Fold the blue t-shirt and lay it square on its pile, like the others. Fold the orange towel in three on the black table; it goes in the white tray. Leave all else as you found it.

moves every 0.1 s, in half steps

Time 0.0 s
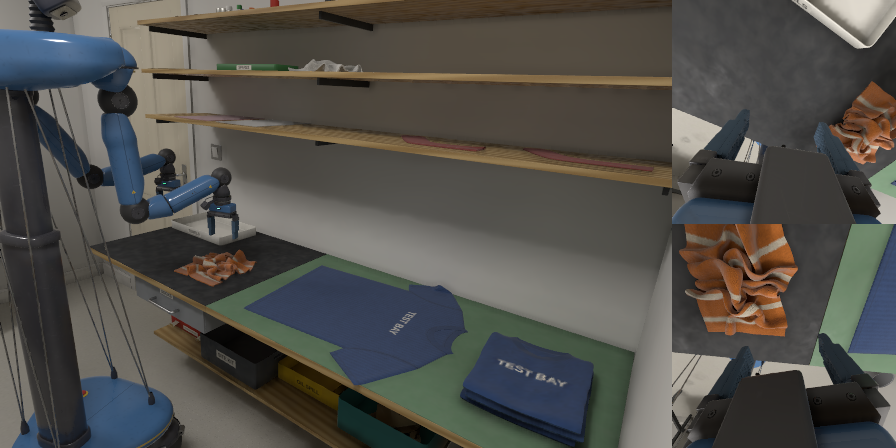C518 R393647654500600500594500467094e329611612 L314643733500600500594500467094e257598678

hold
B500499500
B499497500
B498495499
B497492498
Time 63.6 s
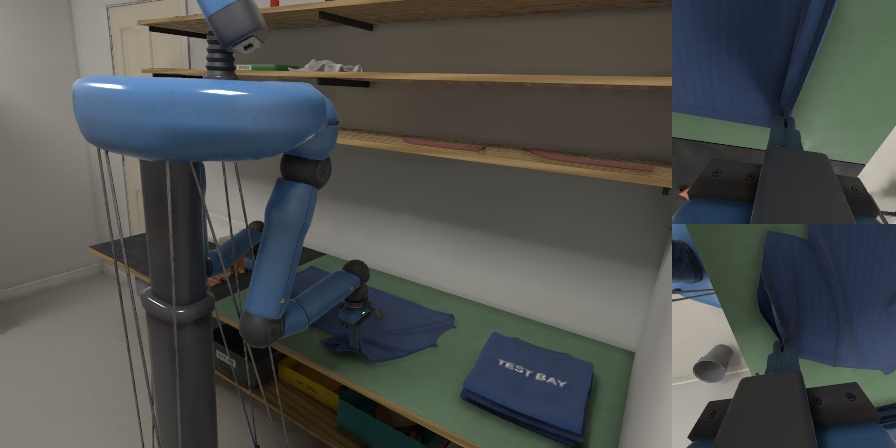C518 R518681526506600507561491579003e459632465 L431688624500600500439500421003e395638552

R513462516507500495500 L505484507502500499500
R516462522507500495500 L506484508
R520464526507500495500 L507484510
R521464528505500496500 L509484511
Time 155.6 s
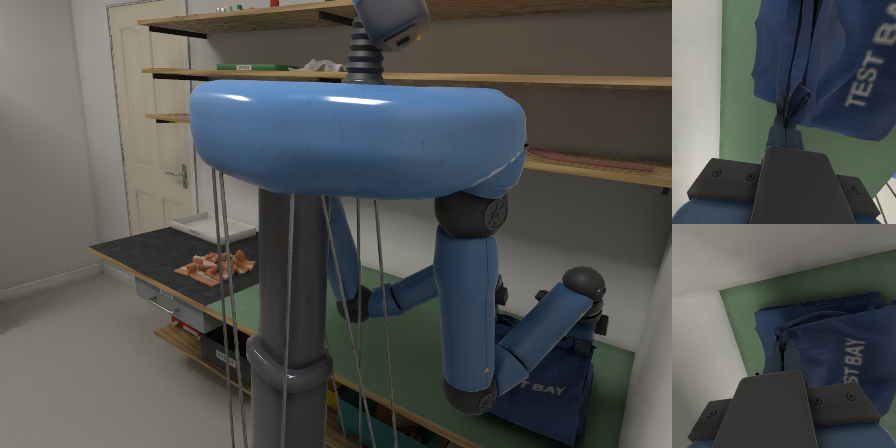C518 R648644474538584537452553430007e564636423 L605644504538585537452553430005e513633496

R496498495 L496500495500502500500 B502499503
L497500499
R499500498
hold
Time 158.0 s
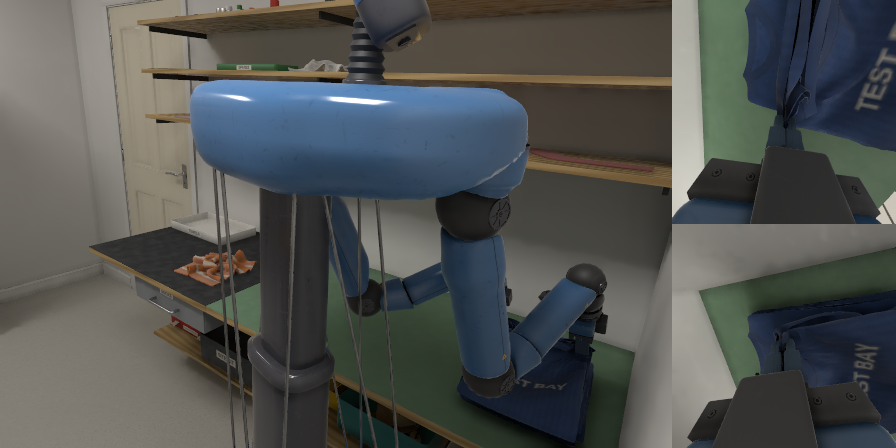C518 R656653484531591527448539424007e575633431 L612653514530591527448539424005e520630501

R512514519493500505500 L512514519493500503500
R512516519493502505500 L512514517493500503500
R513516516493502503500 L510516518493500505500
R512514517493500503500 L512516517493500505500
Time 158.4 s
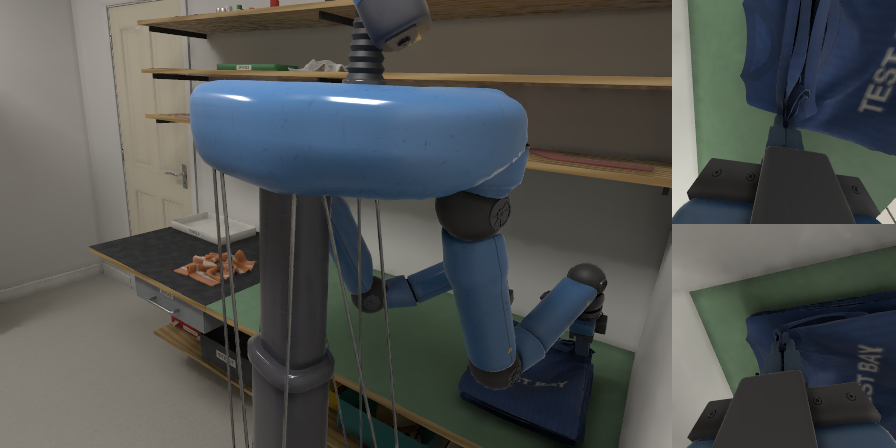C518 R659657488528594521446534423007e580631435 L615657518528594522447534422005e523629503

R512514517493500505500 L512516519493500505500
R512516517493500505500 L512516519493500505500
R512516517493500505500 L512516517493500505500
R512516519493500505500 L512516517493500505500
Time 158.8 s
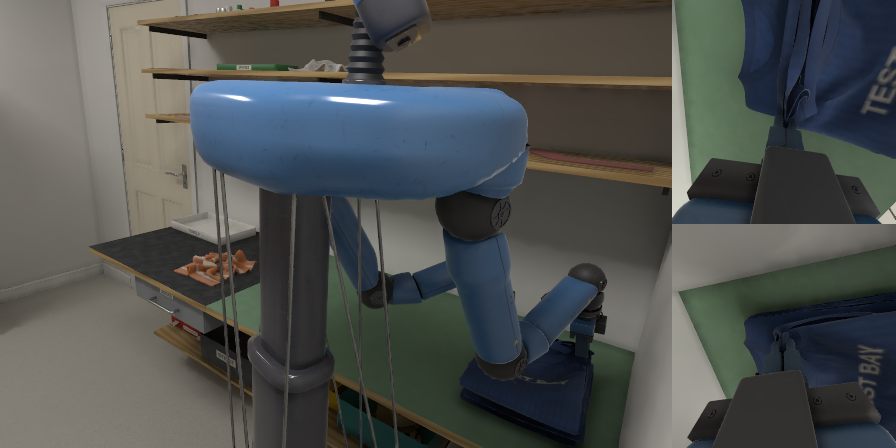C518 R661661492524596517445528421007e584629439 L618661523524596517446528421005e527627506

R512516517493500505500 L510516518493500503500
R512516517493500505500 L512516517493500503500
R512516517493500505500 L512516517493500505500
R511516515493500503500 L510516518493500505500
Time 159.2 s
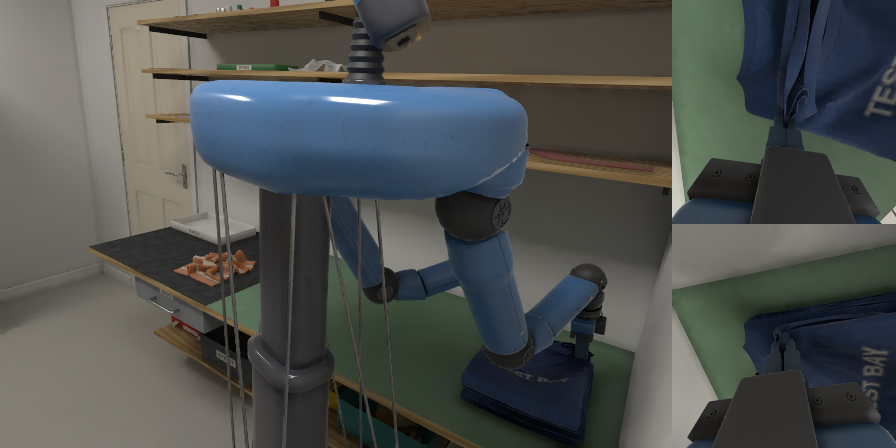C518 R664665496520597512444521420007e589625444 L620665527521597512445522419005e531625508

R511516515494500502500 L511514515493500505500
R508514514495500504500 L508514514493500505500
R507510512495500504500 L507512512494500502500
R507510510494500502500 L507512510496500502500
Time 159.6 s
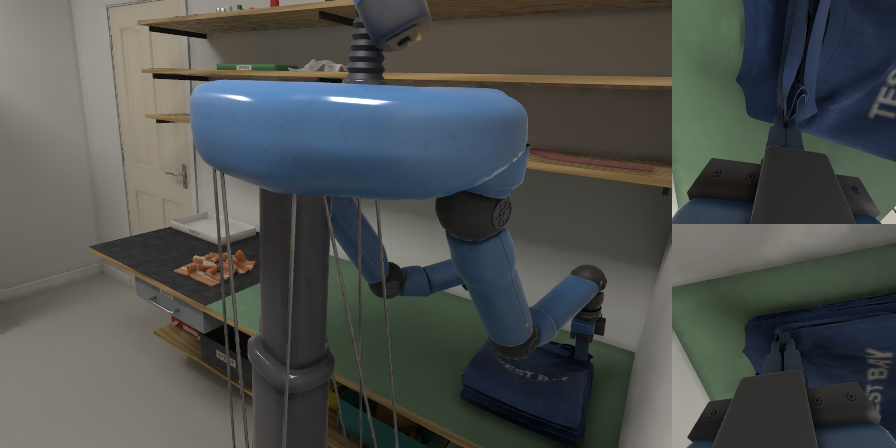C518 R666668499518598508444517419007e592622448 L622668529518598508444516419005e534623511

R507510510496500502500 L507510510497500503500
hold
L501500502498500501500
R500500500498500501500 L499500498
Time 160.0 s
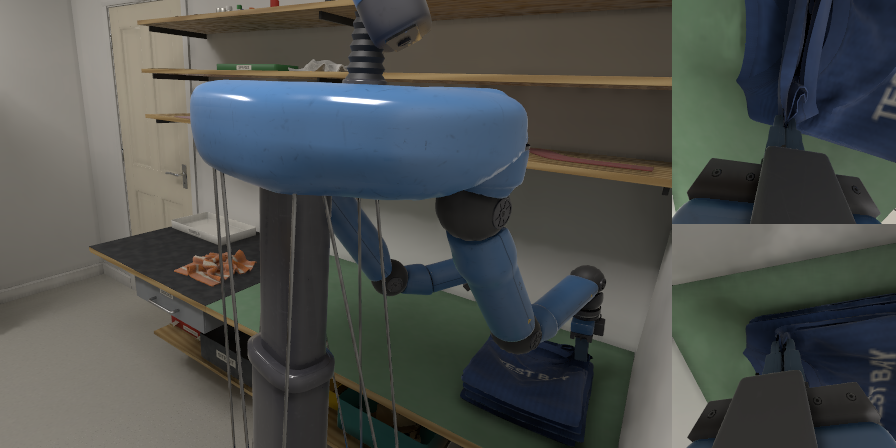C518 R667670501517598506444515419007e594620449 L623670531516599506444514418005e536621512

hold
R500498500
hold
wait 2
L499500503
